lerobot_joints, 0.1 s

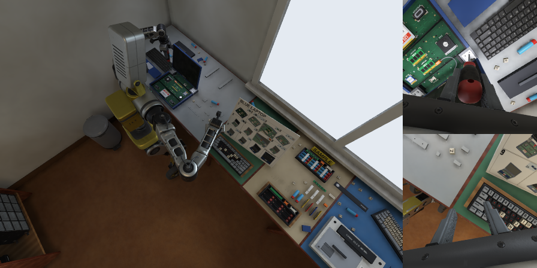R joints 72 102 -78 130 95 -69 -22, 304 -356 173, 16 20 -97, 76 -65 -1, 48. L joints 78 69 -72 103 86 -97 166, 424 359 198, 1 1 -100, 73 69 1, 33. Torso joints 398. Base. Camera -53 -726 1268, 23 34 -91, 79 -61 -2
{"right_j1.pos": 72.2, "right_j2.pos": 102.2, "right_j3.pos": -78.5, "right_j4.pos": 130.4, "right_j5.pos": 95.0, "right_j6.pos": -69.4, "right_j7.pos": -22.5, "right_grip.pos": 43, "left_j1.pos": 77.7, "left_j2.pos": 69.4, "left_j3.pos": -72.1, "left_j4.pos": 102.8, "left_j5.pos": 86.5, "left_j6.pos": -97.1, "left_j7.pos": 165.9, "left_grip.pos": 30, "t1.pos": 398.3, "forward.pos": 0.0, "left.pos": 0.0, "turn_left.pos": 0.0}

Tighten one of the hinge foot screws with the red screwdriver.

{"right_j1.pos": 72.2, "right_j2.pos": 102.3, "right_j3.pos": -78.5, "right_j4.pos": 130.4, "right_j5.pos": 95.0, "right_j6.pos": -69.3, "right_j7.pos": -22.5, "right_grip.pos": 43, "left_j1.pos": 77.1, "left_j2.pos": 69.4, "left_j3.pos": -72.3, "left_j4.pos": 102.8, "left_j5.pos": 86.1, "left_j6.pos": -96.4, "left_j7.pos": 165.8, "left_grip.pos": 27, "t1.pos": 398.4, "forward.pos": 0.0, "left.pos": 0.0, "turn_left.pos": 0.0}
